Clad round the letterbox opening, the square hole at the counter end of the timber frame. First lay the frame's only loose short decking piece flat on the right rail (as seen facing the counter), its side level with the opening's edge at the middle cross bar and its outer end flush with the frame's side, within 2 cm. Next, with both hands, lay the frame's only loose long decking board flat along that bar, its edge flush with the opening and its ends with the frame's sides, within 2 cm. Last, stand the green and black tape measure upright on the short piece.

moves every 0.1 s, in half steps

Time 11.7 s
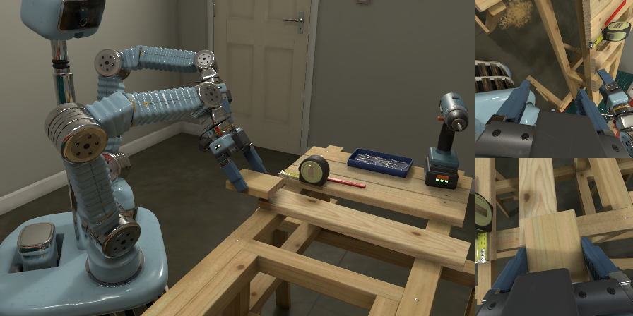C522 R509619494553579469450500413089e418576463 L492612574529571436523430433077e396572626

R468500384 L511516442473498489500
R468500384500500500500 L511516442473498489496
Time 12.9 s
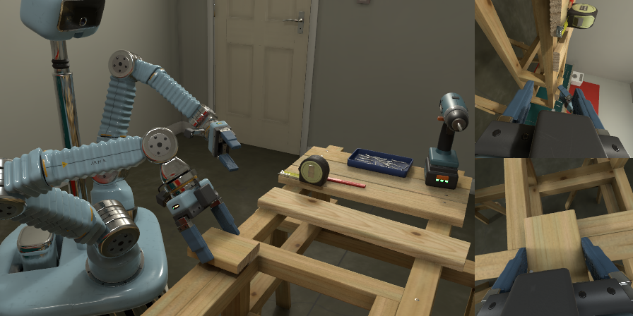C522 R492627437553579469450500413089e384599444 L499622540544521413508402480062e408573624

R488520483 L511514452475496490500
R494516495 L511512452475496490500
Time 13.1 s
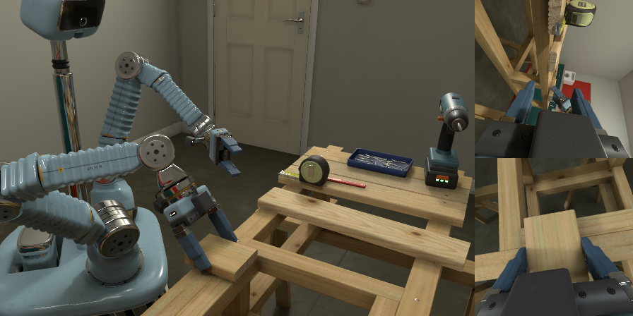C522 R491630435553579469450500413089e383600444 L500624535546512412505401489062e414574623

R496508502 L508510458478496490500
R499504502 L506508467481496492500
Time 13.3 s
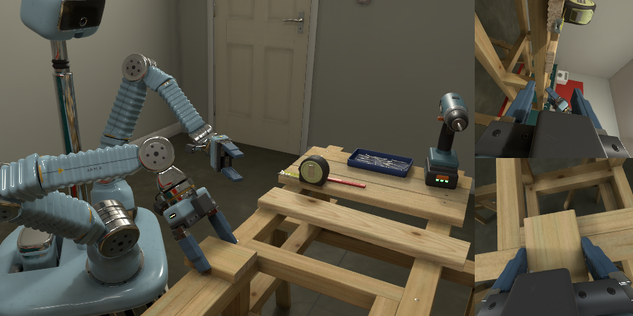C522 R491630435553579469450499413089e382600444 L501625532547506412502400495062e420575621

L502504478488498496500
L501500493494500498497
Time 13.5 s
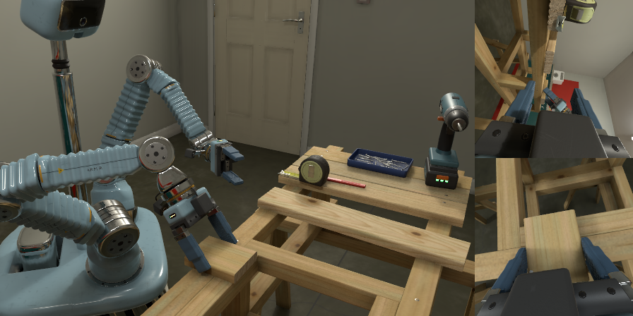C522 R491630435553579469450499413089e382600444 L502626529548500412500400500062e423576619

L500496500498500499497
L499496502500500500497
